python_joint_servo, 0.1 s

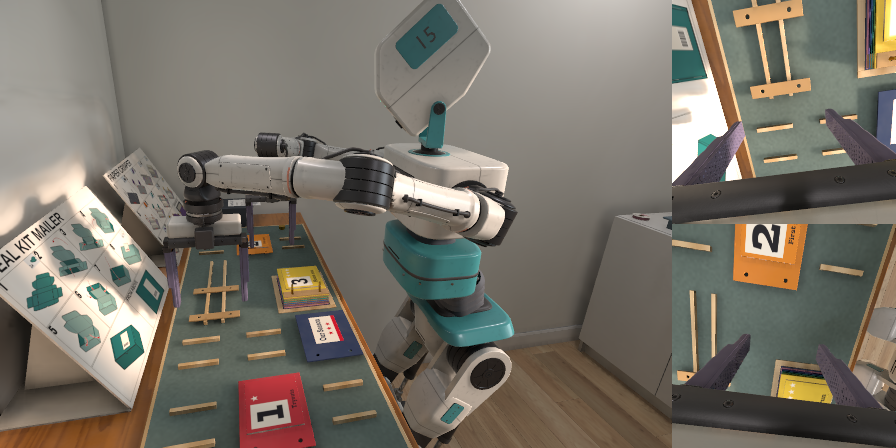R joints 95 30 -81 99 -84 100 -22, 450 -109 89, 0 1 -100, -100 -3 0, 96. L joints 110 20 -113 60 -66 87 127, 587 167 91, 0 0 -100, -100 -2 0, 117. Torso joints 306. Base. Camera 503 885 505, -21 -91 -35, -98 21 3
right.servo_j([1.662, 0.527, -1.413, 1.721, -1.459, 1.749, -0.389])
right.gripper.move(0.096)
left.servo_j([1.928, 0.342, -1.964, 1.045, -1.148, 1.516, 2.220])
left.gripper.move(0.117)
torso.move(0.306)
base.move(0.000, 0.000, 0.000)

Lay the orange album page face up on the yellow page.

right.servo_j([1.639, 0.669, -1.414, 1.709, -1.489, 1.757, -0.546])
